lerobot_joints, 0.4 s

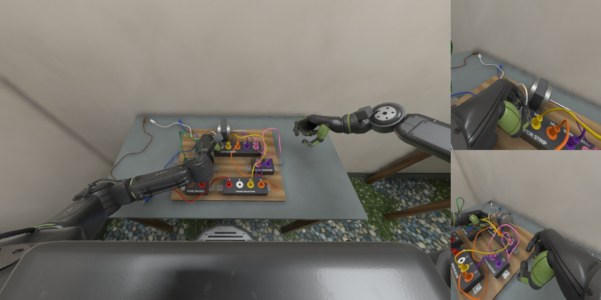R joints 79 79 -94 104 128 -42 -10, 428 -264 152, -25 54 -80, 91 40 -1, 12, tips 17 28 106, 17 66 108, 6 44 74, -10 41 66, -21 39 60. L joints 35 28 -71 116 -15 -79 136, 480 21 72, 52 -57 -64, -75 -66 -1, 0, tips 17 -39 105, 20 -49 106, 7 -44 63, -10 -41 56, -22 -41 51. Torso joints 431. Base. Head 0 56. Camera 91 -2 588, 56 0 -83, 0 -100 0
{"right_j1.pos": 78.8, "right_j2.pos": 78.6, "right_j3.pos": -93.6, "right_j4.pos": 103.6, "right_j5.pos": 127.6, "right_j6.pos": -41.6, "right_j7.pos": -9.6, "right_grip.pos": 12, "right_thumb_x.pos": 17.5, "right_thumb_y.pos": 28.1, "right_thumb_z.pos": 106.5, "right_index_x.pos": 17.4, "right_index_y.pos": 65.7, "right_index_z.pos": 107.8, "right_middle_x.pos": 6.4, "right_middle_y.pos": 43.6, "right_middle_z.pos": 74.2, "right_ring_x.pos": -9.9, "right_ring_y.pos": 40.7, "right_ring_z.pos": 65.8, "right_little_x.pos": -21.0, "right_little_y.pos": 39.0, "right_little_z.pos": 59.5, "left_j1.pos": 34.6, "left_j2.pos": 28.0, "left_j3.pos": -71.5, "left_j4.pos": 115.6, "left_j5.pos": -14.8, "left_j6.pos": -78.7, "left_j7.pos": 136.4, "left_grip.pos": 0, "left_thumb_x.pos": 16.9, "left_thumb_y.pos": -39.2, "left_thumb_z.pos": 105.1, "left_index_x.pos": 19.9, "left_index_y.pos": -49.5, "left_index_z.pos": 106.0, "left_middle_x.pos": 6.7, "left_middle_y.pos": -44.5, "left_middle_z.pos": 62.9, "left_ring_x.pos": -10.0, "left_ring_y.pos": -41.0, "left_ring_z.pos": 56.5, "left_little_x.pos": -21.5, "left_little_y.pos": -41.3, "left_little_z.pos": 51.4, "t1.pos": 431.2, "forward.pos": 0.0, "left.pos": 0.0, "turn_left.pos": 0.0, "pan.pos": 0.1, "tilt.pos": 56.1}

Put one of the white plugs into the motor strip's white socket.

{"right_j1.pos": 78.9, "right_j2.pos": 78.5, "right_j3.pos": -93.6, "right_j4.pos": 103.5, "right_j5.pos": 127.5, "right_j6.pos": -41.7, "right_j7.pos": -9.4, "right_grip.pos": 12, "right_thumb_x.pos": 16.8, "right_thumb_y.pos": 27.5, "right_thumb_z.pos": 106.8, "right_index_x.pos": 16.9, "right_index_y.pos": 66.1, "right_index_z.pos": 108.3, "right_middle_x.pos": 6.3, "right_middle_y.pos": 43.6, "right_middle_z.pos": 74.3, "right_ring_x.pos": -9.9, "right_ring_y.pos": 40.7, "right_ring_z.pos": 65.9, "right_little_x.pos": -21.4, "right_little_y.pos": 38.9, "right_little_z.pos": 59.2, "left_j1.pos": 34.3, "left_j2.pos": 28.2, "left_j3.pos": -73.2, "left_j4.pos": 113.3, "left_j5.pos": -15.5, "left_j6.pos": -76.9, "left_j7.pos": 138.4, "left_grip.pos": 0, "left_thumb_x.pos": 21.7, "left_thumb_y.pos": -64.1, "left_thumb_z.pos": 87.3, "left_index_x.pos": 24.7, "left_index_y.pos": -28.5, "left_index_z.pos": 88.1, "left_middle_x.pos": 6.7, "left_middle_y.pos": -44.5, "left_middle_z.pos": 63.1, "left_ring_x.pos": -10.5, "left_ring_y.pos": -42.6, "left_ring_z.pos": 55.7, "left_little_x.pos": -21.2, "left_little_y.pos": -41.4, "left_little_z.pos": 51.3, "t1.pos": 430.4, "forward.pos": 0.1, "left.pos": 0.0, "turn_left.pos": 0.0, "pan.pos": 0.1, "tilt.pos": 55.9}
